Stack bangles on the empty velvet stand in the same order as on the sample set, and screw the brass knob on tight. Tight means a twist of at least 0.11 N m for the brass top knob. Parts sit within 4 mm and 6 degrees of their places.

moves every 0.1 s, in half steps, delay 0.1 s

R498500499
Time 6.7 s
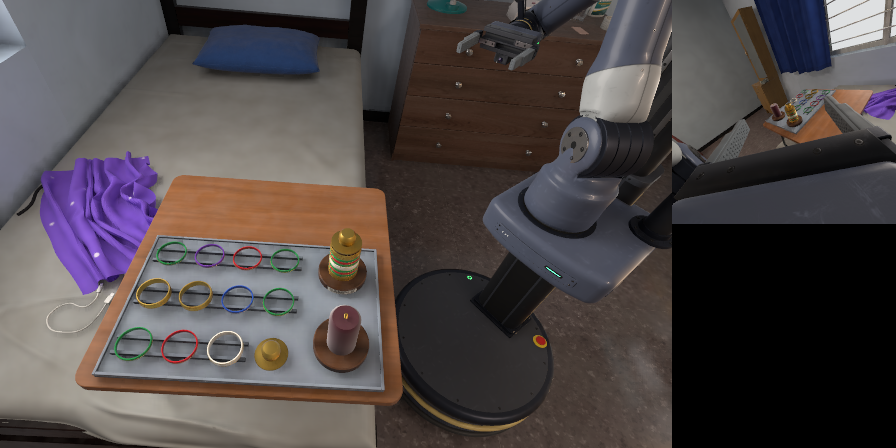C548 R581575443429506430430506571110e627508428

B503502498
B509508492
B518517485
B527525478
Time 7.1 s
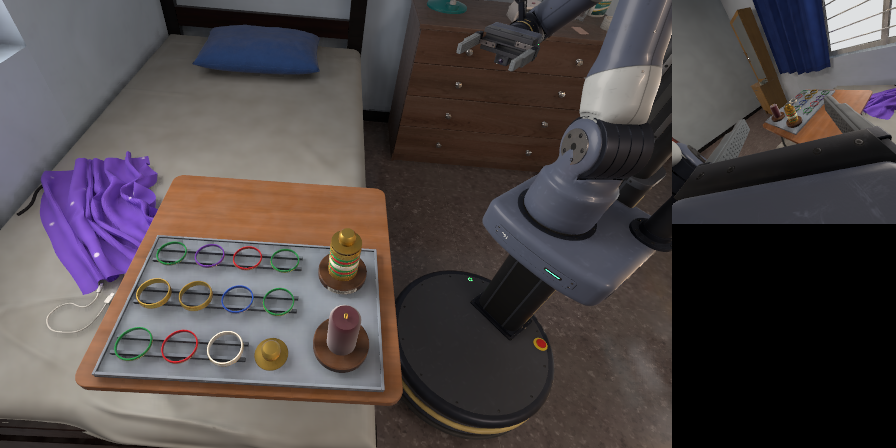C548 R581575440428506431432506573110e626508423

B535532472
B540536467
B545540463
B547541462
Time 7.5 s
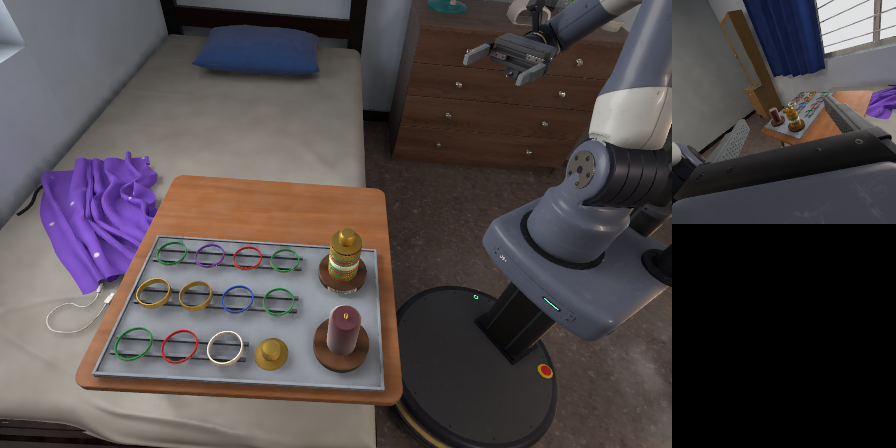C548 R579575422421506439439506579110e623508402

B549543461
B546541462
B542538465
B537533470
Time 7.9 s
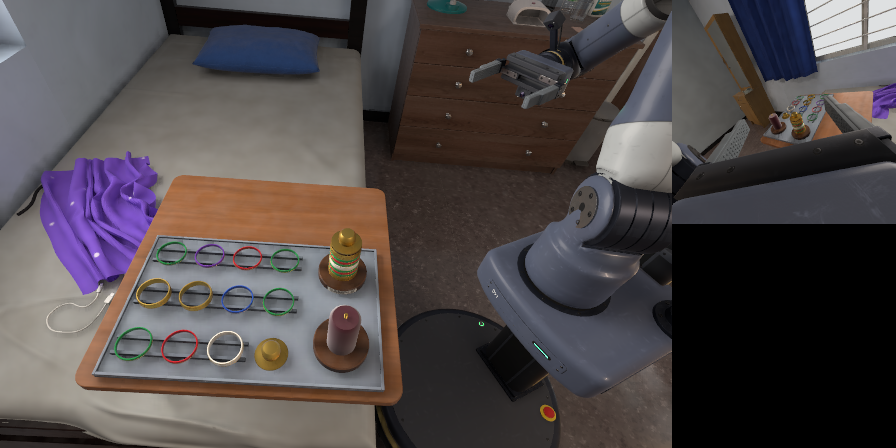C548 R576575403415506448448506585110e617508379

B531528475
B523520481
B513512489
hold
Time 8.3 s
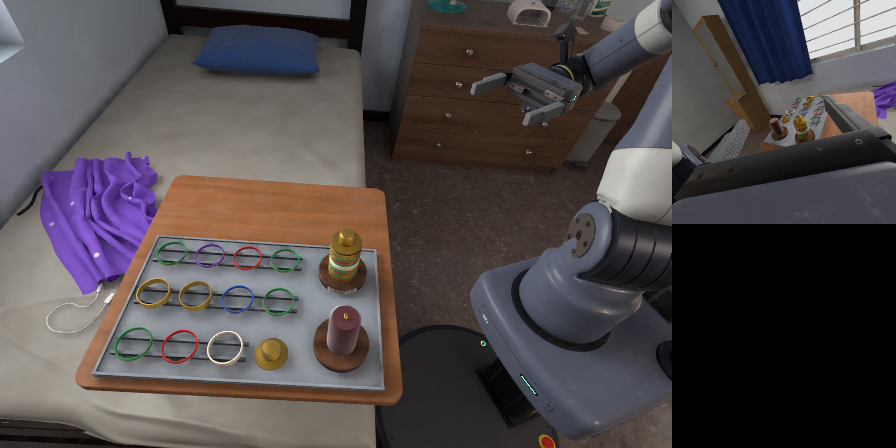C548 R573575393412506453453506588110e613508366

hold
hold
hold
hold
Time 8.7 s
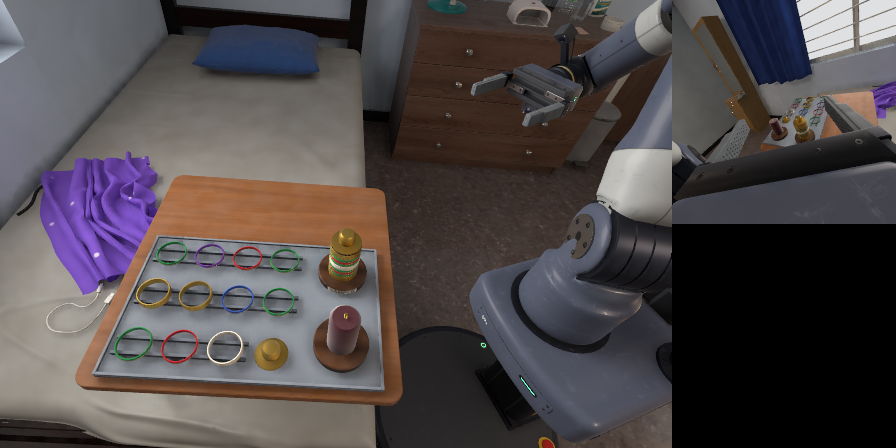C548 R573575394412506453453506588110e613508366

R483514502497494488497
R463530504493486474494
R438550507491478457500
R421566509491474444496
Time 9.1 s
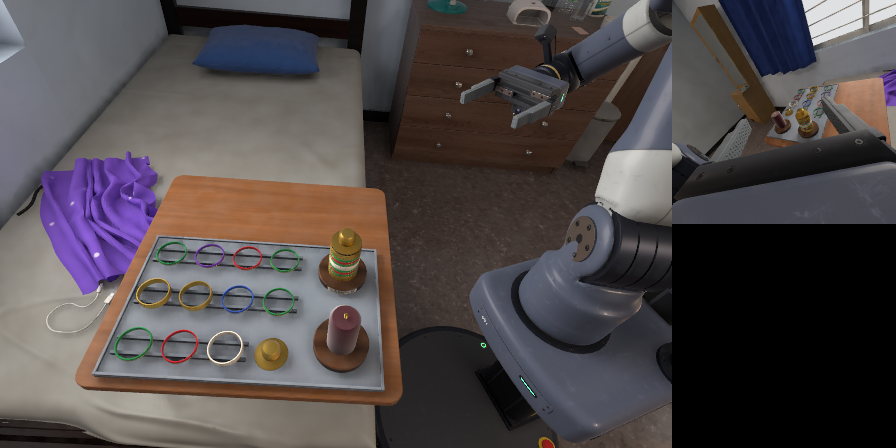C548 R566581394419519444447519583104e608509369

R407572507494476437500
R405568506502480440497
R402566504509484443500
R398560503514490447497
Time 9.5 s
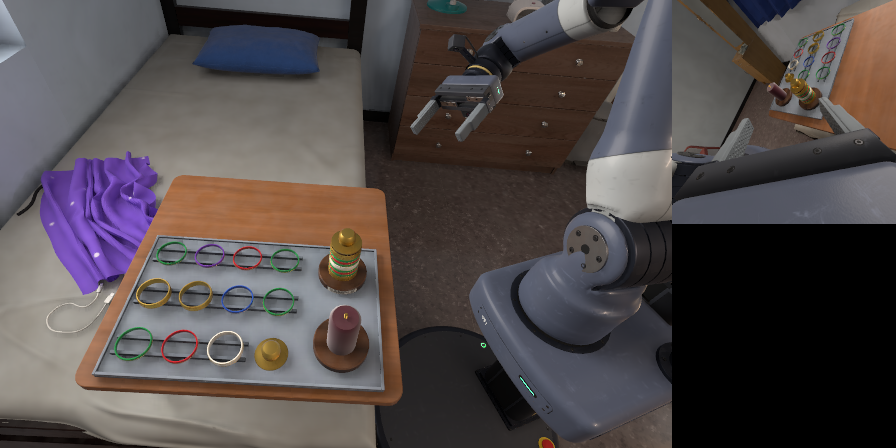C548 R545597396446550432448544574097e594512373

R394552497520494452500
R394546495524496460496
R391540489526498467500
R389534485527500473497
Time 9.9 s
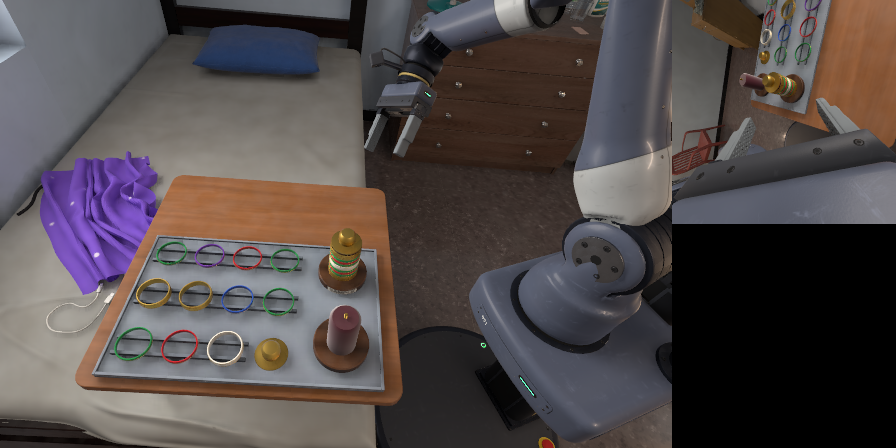C548 R522607394468574440460547579090e578515372

R388526477529502480500
R389520470527502486497
R389514462526504490500
R391510457527504496496
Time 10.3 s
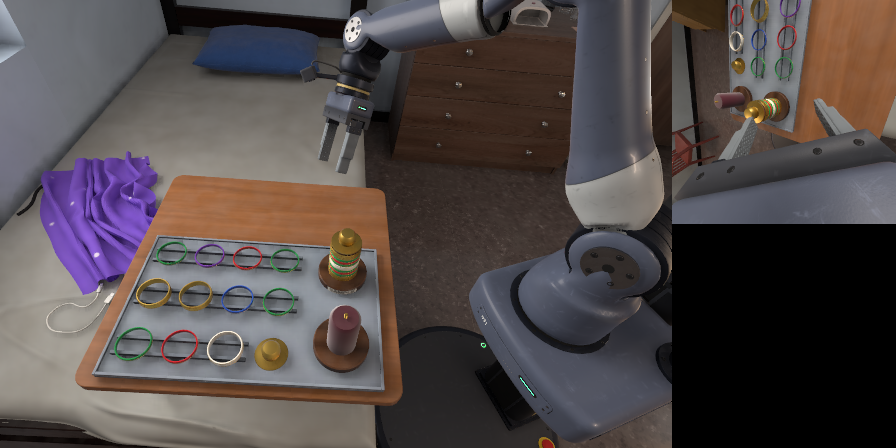C548 R497612388479587457466535587084e565518366

R395504449524504502500
R394502443523504503497
R398496436521504506500
R401494431517504508500
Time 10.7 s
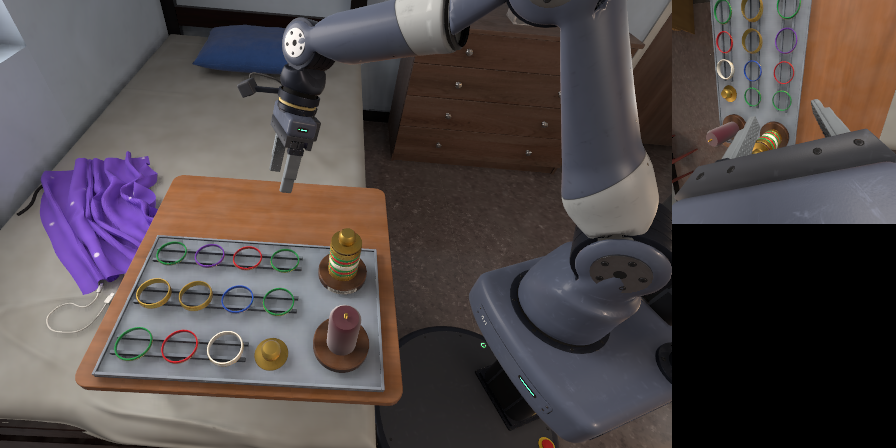C548 R474613376477593473468519593077e555520357

R406490425514504511500
R410486420514504514500
R417484415512504514500
R422482412507504516503
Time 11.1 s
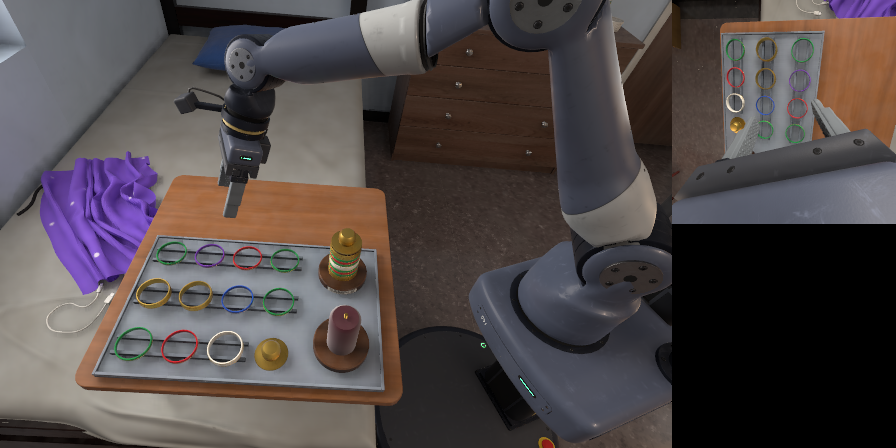C548 R455611358469593483470507595077e548522347

R432482415507502516500
R444482422506502515495
R462486442501500511500
R477488461501500508500
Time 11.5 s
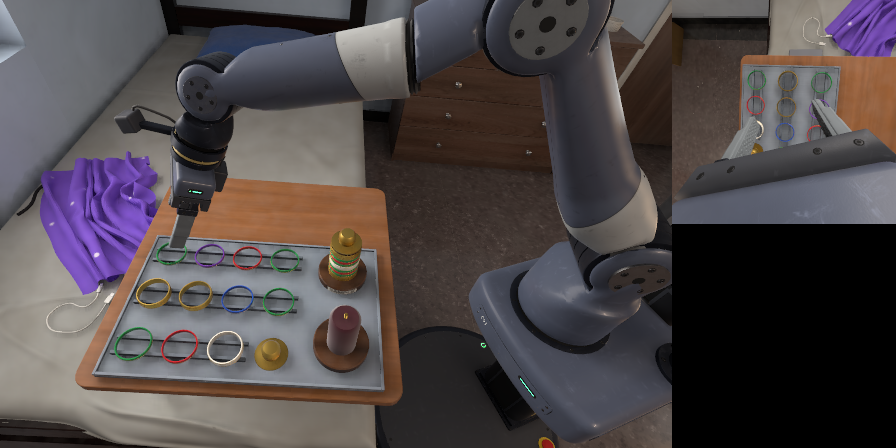C548 R443608343460591487471501596075e545524340

R489492481
hold
hold
hold
hold
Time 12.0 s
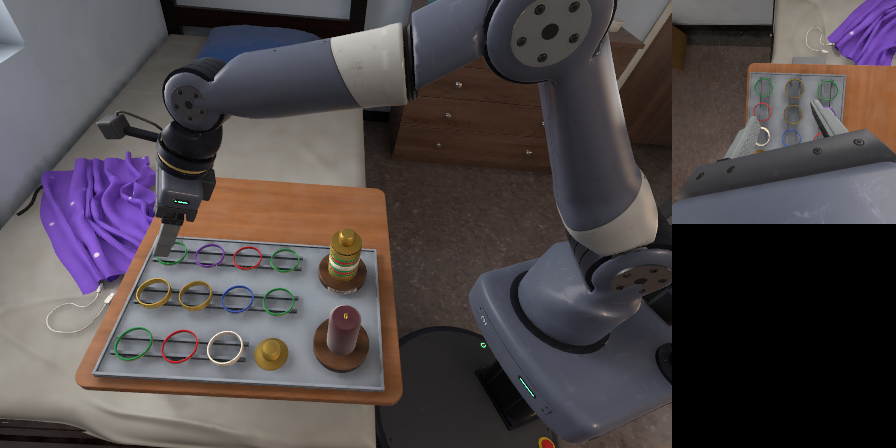C548 R441607339458590487471500596075e544524338

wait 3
R503498503
hold
hold
R503498500
hold
hold
R502504501e500508500
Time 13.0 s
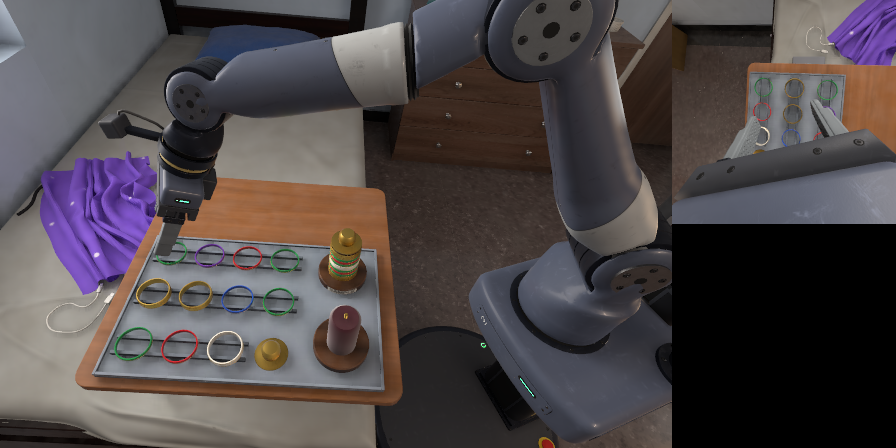C548 R441607340458590487471500596075e544524338

R502516501e500520500
R502530501e500532500
R503542500e499540502
R503552500e497544500
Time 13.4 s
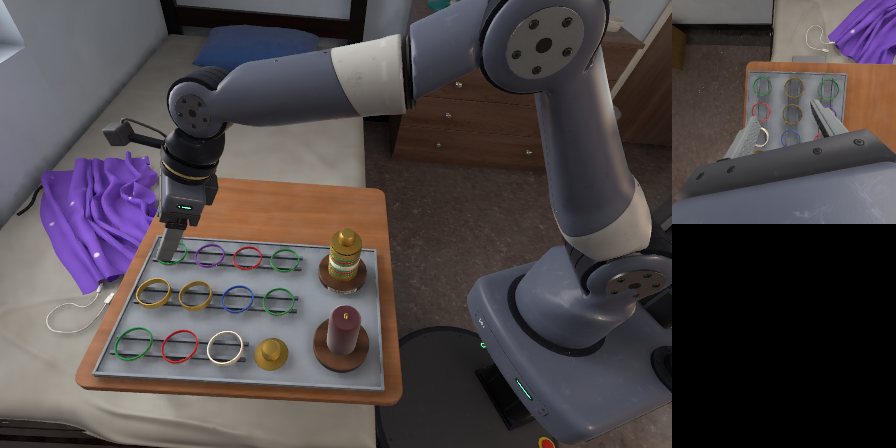C548 R441612340458590487471500596075e544530338

R503550500e497544500
R503542500e499542502
R502538501e500540500
R502538501e500540500
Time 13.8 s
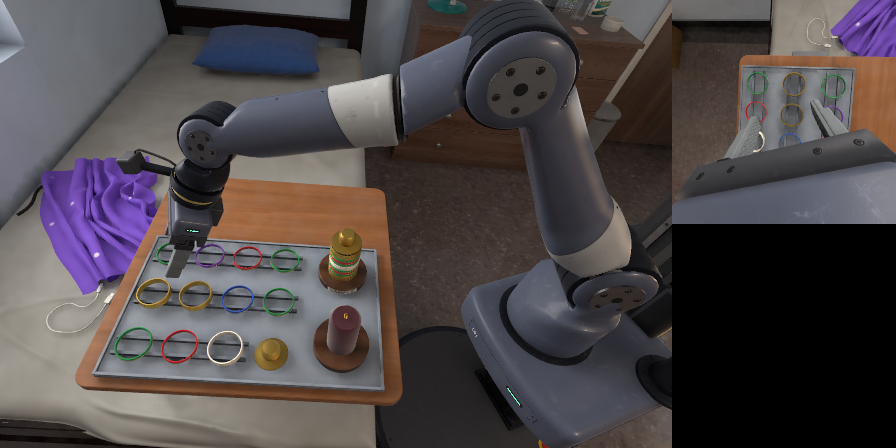C548 R441623340458590487471500596075e544539338

R502538501e500540500
R503536500e500540500
R503538500e500542500
R503540500e500542500
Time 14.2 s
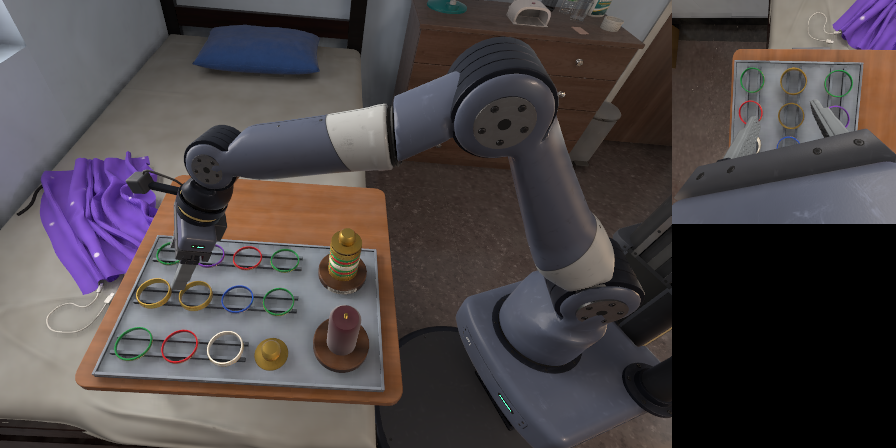C548 R441632340458590487471500596075e544548338

R502540501e500542500
R502538501e500542500
R502538501e500542500
R501530498e503540500
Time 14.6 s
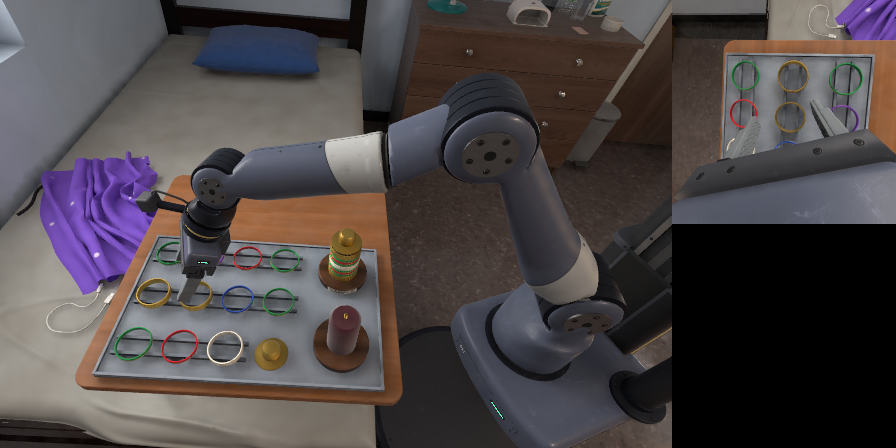C548 R441641340458590487471500596075e544558338

R501518498e503528500
hold
R502498501
hold
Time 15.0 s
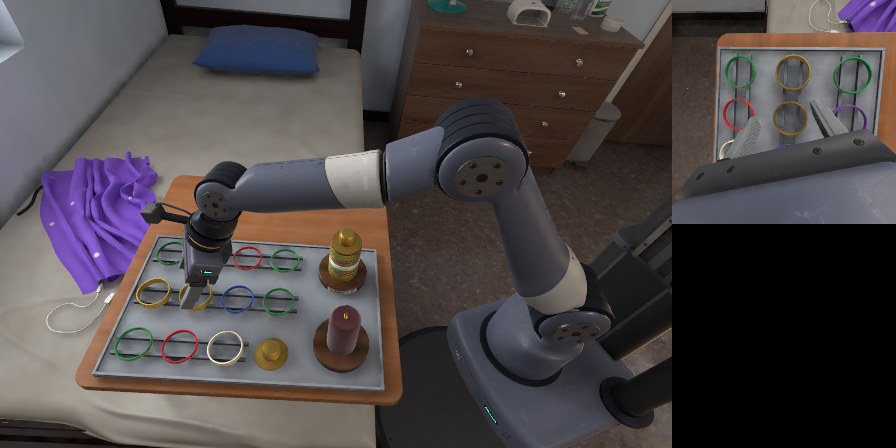C548 R441644340458590487471500596075e544561338

hold
R503512503
R503526503
R505538504
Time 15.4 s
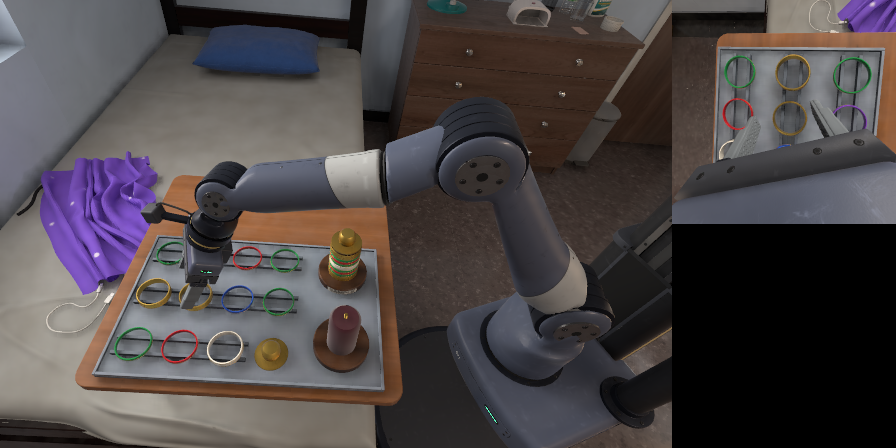C548 R441646340458590487471500596075e544562338

R505542504
R503534503
R502524501500500500495
R503512500
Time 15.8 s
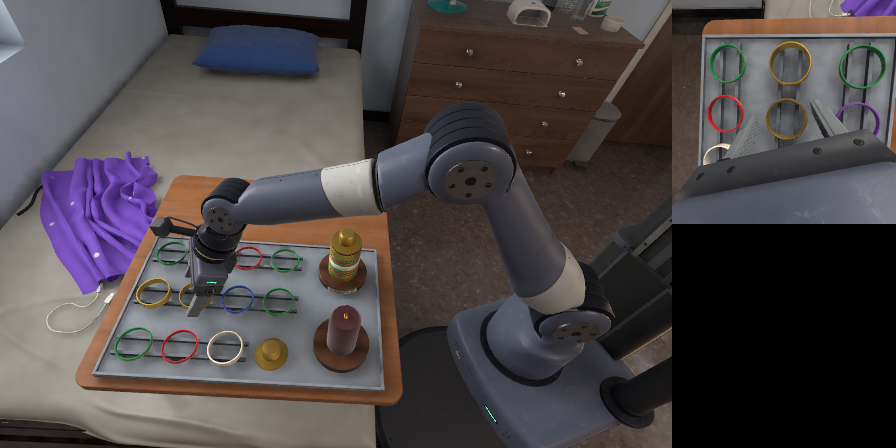C548 R441654340458590487471500596075e541564338

R503504500
hold
R502500501
R502500501500500500492
